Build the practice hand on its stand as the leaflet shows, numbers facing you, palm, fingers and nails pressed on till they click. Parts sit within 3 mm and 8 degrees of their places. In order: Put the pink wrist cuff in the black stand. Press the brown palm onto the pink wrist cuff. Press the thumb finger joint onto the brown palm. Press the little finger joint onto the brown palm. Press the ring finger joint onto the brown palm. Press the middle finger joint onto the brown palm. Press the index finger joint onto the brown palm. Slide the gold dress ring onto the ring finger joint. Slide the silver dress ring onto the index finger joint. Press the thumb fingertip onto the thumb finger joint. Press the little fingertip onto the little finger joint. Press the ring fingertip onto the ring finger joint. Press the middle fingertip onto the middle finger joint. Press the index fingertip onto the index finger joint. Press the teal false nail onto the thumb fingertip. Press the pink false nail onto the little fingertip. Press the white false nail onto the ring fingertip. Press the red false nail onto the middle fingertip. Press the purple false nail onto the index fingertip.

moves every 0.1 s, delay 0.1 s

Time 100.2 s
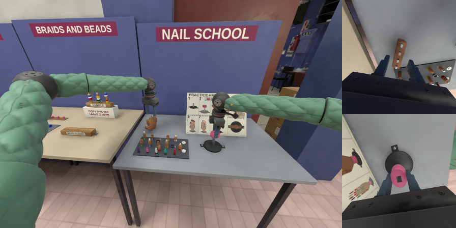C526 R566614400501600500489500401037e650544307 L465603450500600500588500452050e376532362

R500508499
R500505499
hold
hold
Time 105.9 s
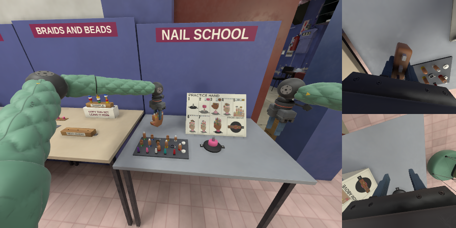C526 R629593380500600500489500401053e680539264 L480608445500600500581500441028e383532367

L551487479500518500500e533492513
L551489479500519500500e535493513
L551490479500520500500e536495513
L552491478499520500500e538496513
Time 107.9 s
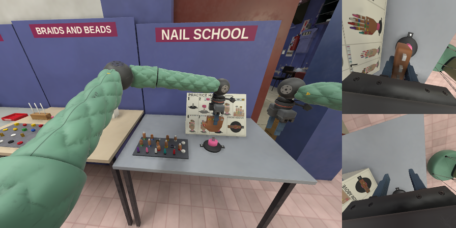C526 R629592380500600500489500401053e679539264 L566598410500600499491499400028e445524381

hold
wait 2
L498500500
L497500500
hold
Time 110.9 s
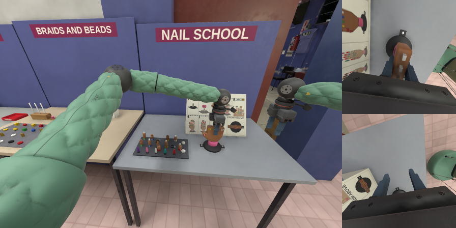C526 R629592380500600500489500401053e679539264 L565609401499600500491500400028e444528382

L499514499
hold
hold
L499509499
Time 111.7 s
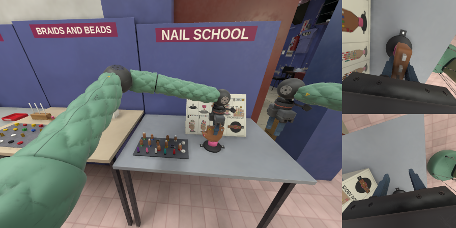C526 R629593380500600500489500401053e679539264 L565609401499600500491500400028e444528382

hold
hold
hold
L500496499500500500514
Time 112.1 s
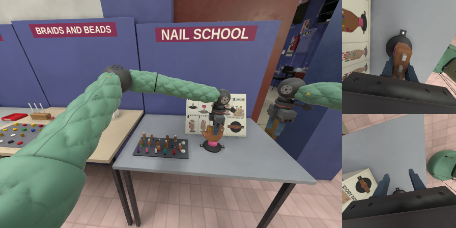C526 R629593380500600500489500401053e679539263 L565609401499600500491500400028e443528381

hold
hold
hold
hold
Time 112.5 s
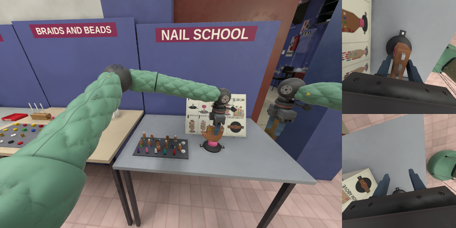C526 R629593380500600500489500401053e679539264 L565608401500600500491500400042e443527382

hold
L498501499
hold
hold
L499488500
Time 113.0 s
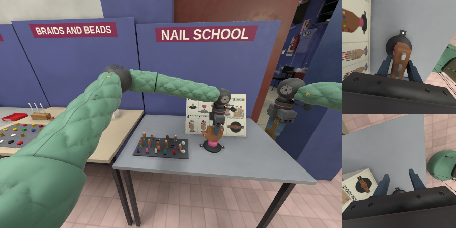C526 R629593380500600500489500401053e679539264 L565608401499600500491500400042e443528382

L498475499e500488496
L490463497e493482494
L480461497500500500492e483484494
L466479504500500500500e471493496
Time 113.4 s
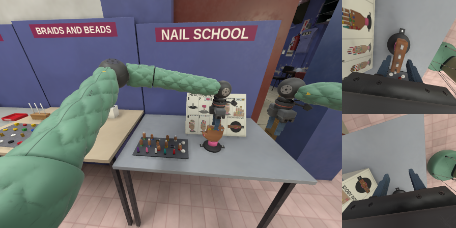C526 R629592380500600500489500401053e679539264 L562597400499600500491500400042e441522380

L456503512e464506499
L453519518e462515501
L456526519e467518501
L460530520e471520501
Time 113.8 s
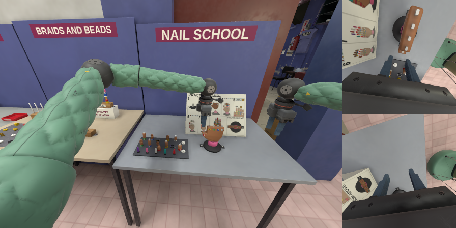C526 R629593380500600500489500401053e679539264 L545598406500600500491500400034e426522378

L463532522e474521501
L468531522e480519501
L474529521e486517501
L484521516e494514502
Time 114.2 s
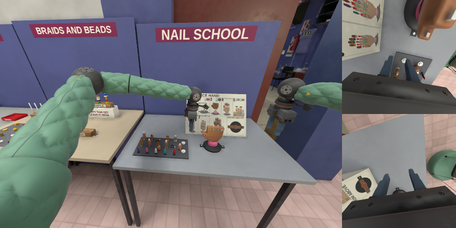C526 R629592380500600500489500401053e679539264 L531612415499600500491500400034e414530378

L494510510e501507502
L499504505
L500502501
hold
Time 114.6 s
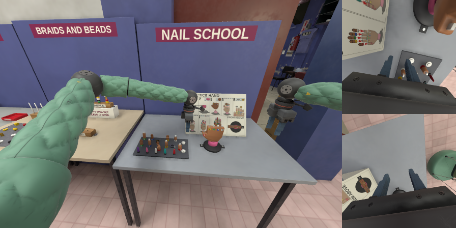C526 R629592380500600500489500401053e679539264 L528616420499600500491500400034e412533379

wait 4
L501500499
hold
hold
hold
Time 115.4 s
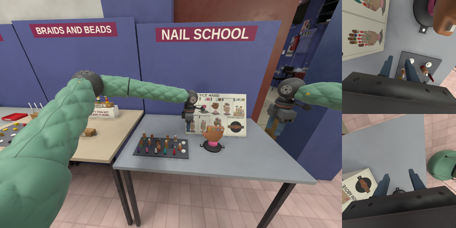C526 R629592380500600500489500401053e679539264 L528616419499600500491500400034e412533379

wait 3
L493500487500495499500
L485499474500488499500
L478498462500478500500e476492491
L476497456500471500500e475489489
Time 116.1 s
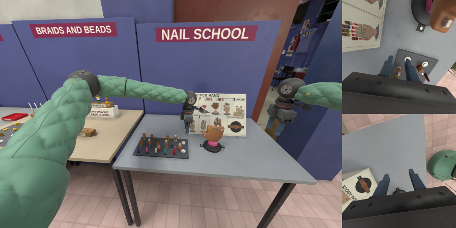C526 R629593380500600500489500401053e679539264 L525616414500600500499500400034e407533377

L476498454500470500500e473491488
L478501459500474500500e477496490
L484502471500482500500e486500494
L491502483499491500500e493500497
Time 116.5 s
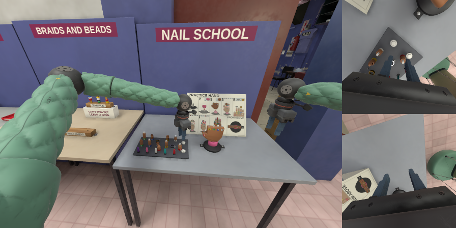C526 R629592380500600500489500401053e679539264 L515615394500600501543501410034e394528372

L496503492499497500500
hold
hold
hold
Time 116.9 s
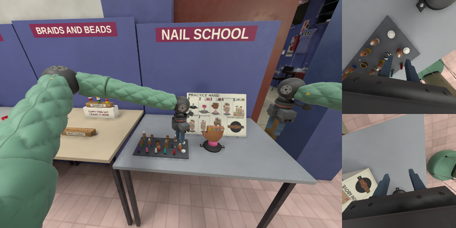C526 R629592380500600500489500401053e679539264 L513616392500600500547500412034e393528371

hold
L499511499500498500500
L499522499500496500500
L500528499
L500526499e507510506
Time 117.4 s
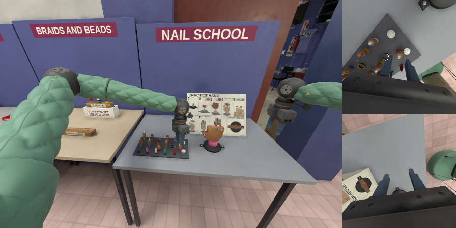C526 R629592380500600500489500401053e679539264 L513620392500600500550500413034e394530372

L500520499
L500513499
L499506499
hold
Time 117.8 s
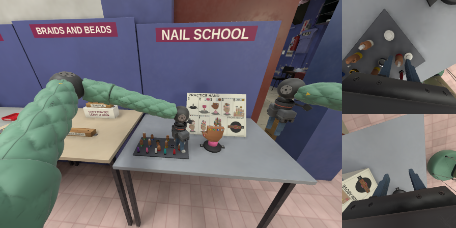C526 R629593380500600500489500401053e679539264 L513629392500600500550500413034e395534374

L499500500500500500466
hold
hold
hold
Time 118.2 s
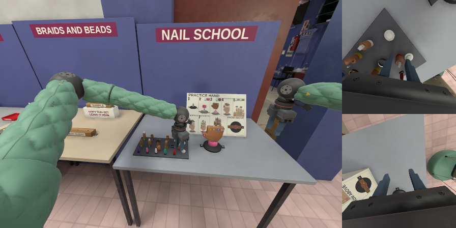C526 R629592380500600500489500401053e679539264 L513629392500600500550500413032e395534374

hold
hold
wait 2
L501488499
L505474500500502500500
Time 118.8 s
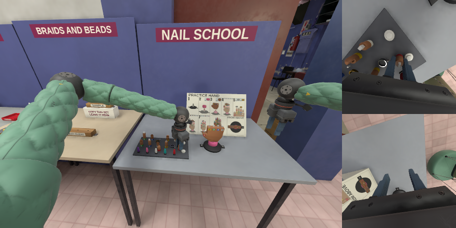C526 R629593380500600500489500401053e679539264 L513629392500600500550500413019e395534374

L515464504500508500500e513484501
L527459508500515500500e524482504
L535460510500520500500e532485507
L540463510500522500500e536487508
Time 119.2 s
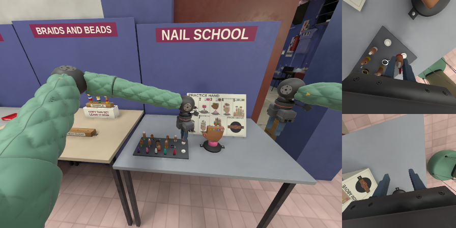C526 R629592380500600500489500401053e679539264 L524611395500600500532500405019e403526374

L541467511500522500500e540490509
L541469512500522500500e541494509
L540472511501520499500e539494507
L536477510501516499500e537495506
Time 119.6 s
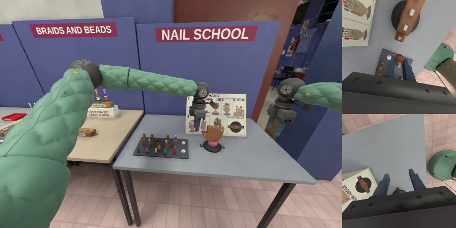C526 R629592380500600500489500401053e679539264 L539599399500600499504499400019e415523377

L525486507500509500500
L514494504500504500500
L505498501
hold
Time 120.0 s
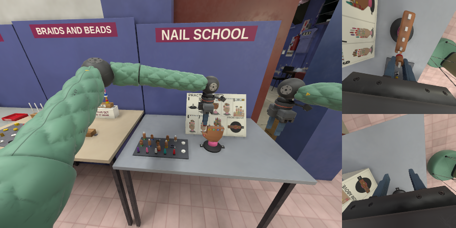C526 R629593380500600500489500401053e679539264 L549594402500600500491500400019e426521378

hold
hold
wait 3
L498501500
hold
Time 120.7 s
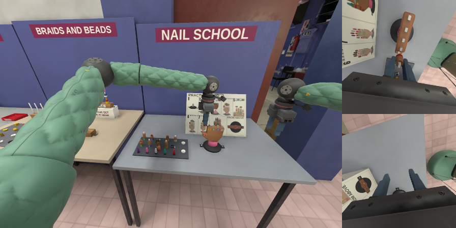C526 R629593380500600500489500401053e679539264 L549593402500600500492500400019e426521378

hold
hold
L499509499
L499518499
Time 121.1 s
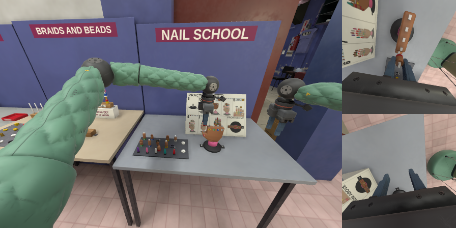C526 R629593380500600500489500401053e679539264 L549594402500600500492500400019e426521378

L499521500
L499518500e505508503
L499514499
L499510498
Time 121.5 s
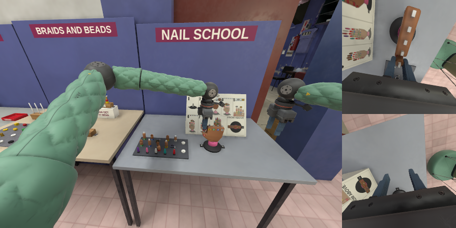C526 R629593380500600500489500401053e679539264 L549602402500600500492500400019e427525379

L499509499
L499510499
L499511499
L499512499
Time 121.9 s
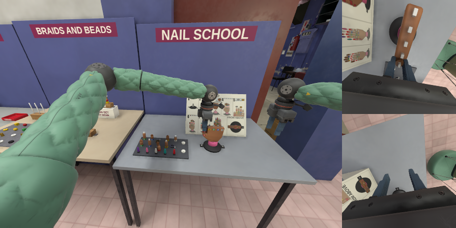C526 R629592380500600500489500401053e679539264 L549604403500600500492500400019e427526380

L499512499
hold
hold
L498503499
L498499499
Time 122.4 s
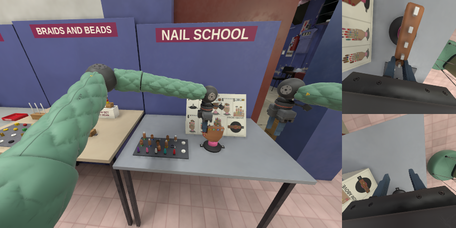C526 R629593380500600500489500401053e679539264 L549605403500600500492500400019e427527380

L499498499
hold
hold
hold
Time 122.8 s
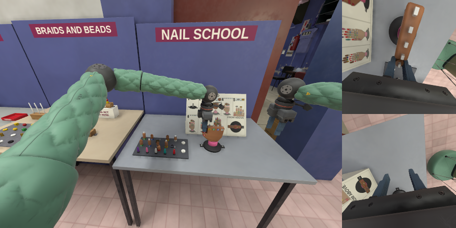C526 R629592380500600500489500401053e679539264 L549605402500600500492500400019e427527380

L499498499500500500515
hold
hold
hold
hold
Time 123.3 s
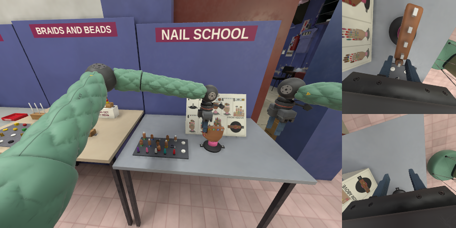C526 R629592380500600500489500401053e679539264 L549604402500600500492500400034e427527380

hold
hold
hold
L495491500e497495498
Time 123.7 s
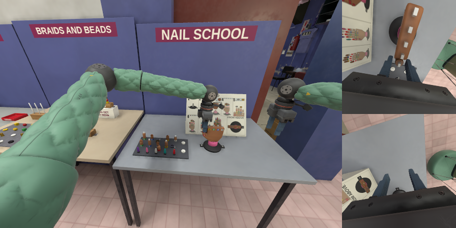C526 R629592380500600500489500401053e679539264 L549605402500600500492500400034e427527380

L488484502
L472489506
L457501510e464506495
L449510512e458508493
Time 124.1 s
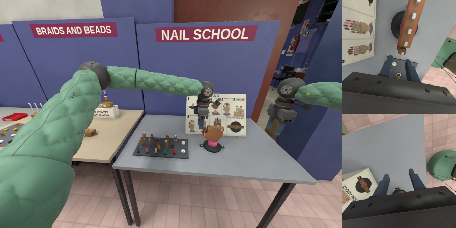C526 R629592380500600500489500401053e679539264 L541600404500600500492500400034e421525379

L450513511e460511493
L451516511500501500500e462515493
L452520511e463515492
L459522510e470515493
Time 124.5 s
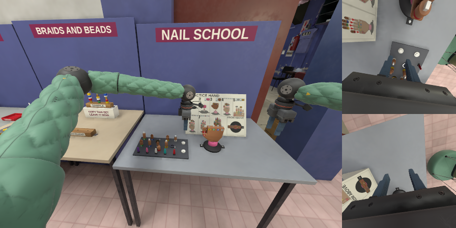C526 R629592380500600500489500401053e679539264 L520607409500600500491500400034e403529375

L467522507e478514495
L480518504e488511498
L490512502e496507500
L498506500
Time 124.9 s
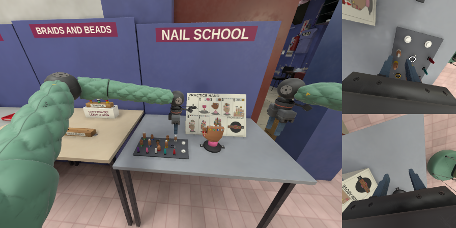C526 R629593380500600500489500401053e680539264 L508615412500600500491500400034e392534372

hold
hold
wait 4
L501500499
hold
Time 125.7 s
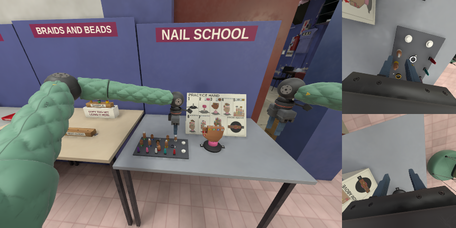C526 R629592380500600500489500401053e679539264 L508616413500600500491500400034e391535372

hold
hold
L499512499
L499524499
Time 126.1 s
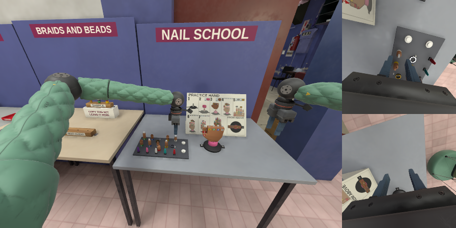C526 R629592380500600500489500401053e679539264 L508616413500600500491500400034e392535372

L499531499e507513506
L499531499e506511505
L499524499
L499515499
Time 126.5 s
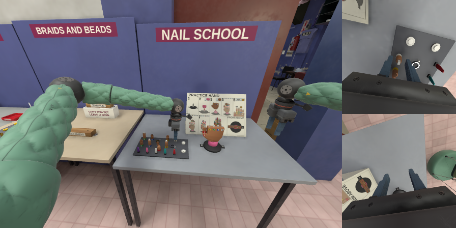C526 R629592380500600500489500401053e679539264 L508627412500600500491500400034e393539374

L500506499
hold
hold
L500500499500500500466
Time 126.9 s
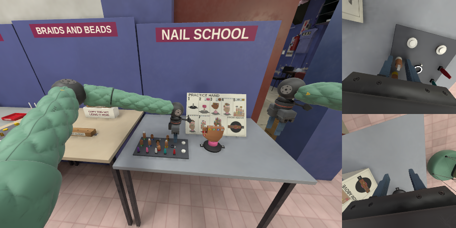C526 R629592380500600500489500401053e679539264 L508631412500600500491500400034e393541374

hold
hold
hold
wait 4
L500487499
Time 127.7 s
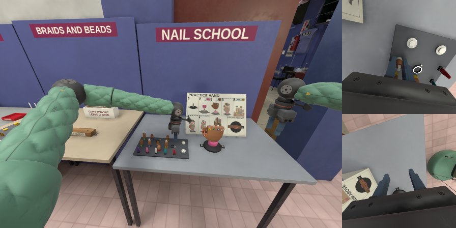C526 R629592380500600500489500401053e679539264 L508631412500600500491500400016e393541374

L501473499
L508459498e506483499
L516454496e514479501
L526454494e521478503
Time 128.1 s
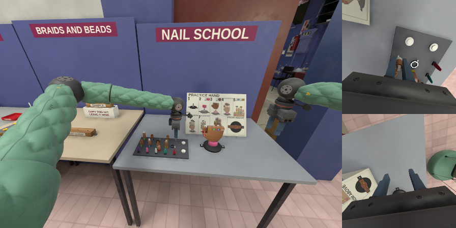C526 R629592380500600500489500401053e680539264 L510621412500600500491500400016e393537373

L534457493e530480506
L539464492e535481507
L544467491e540483508
L546472490e542486508
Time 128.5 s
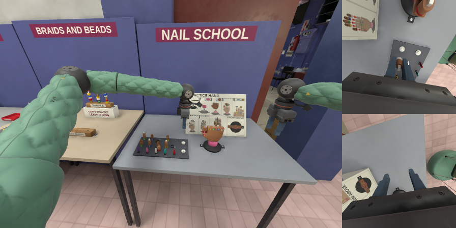C526 R629592380500600500489500401053e679539264 L523603410500600500491500400016e404527375

L547475491e544488507
L549477490e547489506
L550480490e548491505
L551483489e549492504
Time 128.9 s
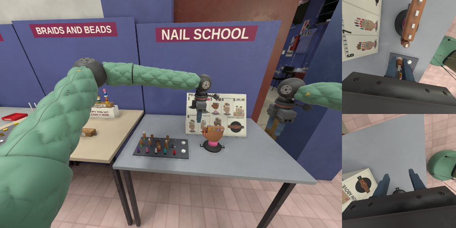C526 R629592380500600500489500401053e679539264 L544591406500600500491500400016e422521377

L551486489e551494503
L547490490e548498502
L542493491500501499500e543500501
L529498494e531501500
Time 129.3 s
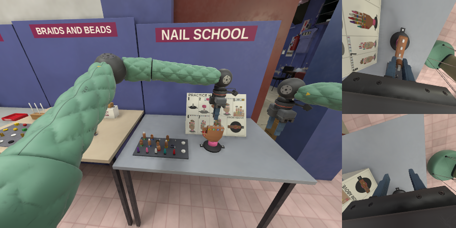C526 R629593380500600500489500401053e679539264 L565585402499600499491499400016e442517378

L515502497
L505502498
hold
hold
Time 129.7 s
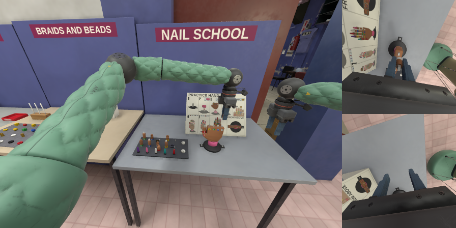C526 R629592380500600500489500401053e679539264 L574585400500600499490499401016e450517378

hold
hold
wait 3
L498500500
L497500500
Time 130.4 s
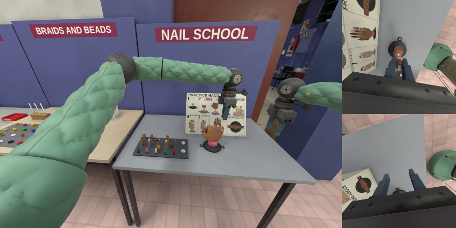C526 R629592380500600500489500401053e679539264 L574585400500600499490499401016e450517378

hold
hold
hold
L499509500
L499519500
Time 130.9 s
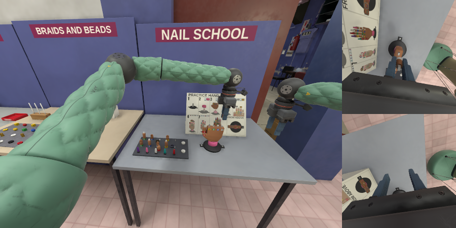C526 R629592380500600500489500401053e679539264 L574585400500600500490500401016e450518378

L499522499
L498519499
L498514499e503507502
L499509499
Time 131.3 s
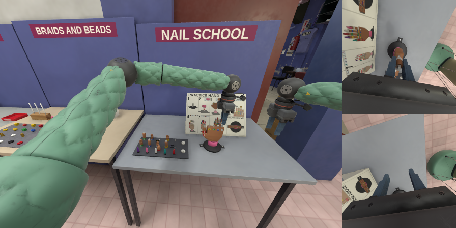C526 R629593380500600500489500401053e679539264 L574593400500600499490499401016e450521379

L500507499
L498509499
L498511499
L498512499
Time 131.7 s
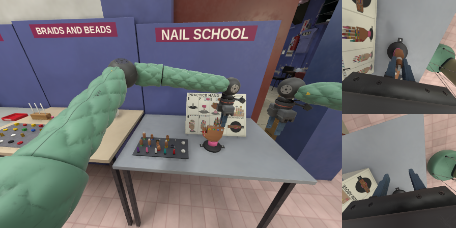C526 R629592380500600500489500401053e679539264 L574595400500600500490500400016e450522380

L498512499
hold
hold
L498503499
L498499499
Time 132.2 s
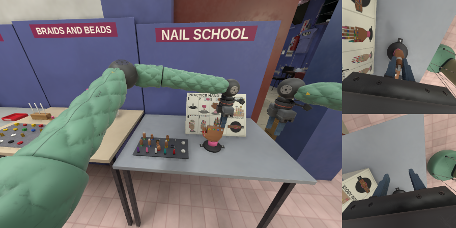C526 R629592380500600500489500401053e679539264 L574597400501600500490500400016e450523380

L498498499
hold
hold
hold
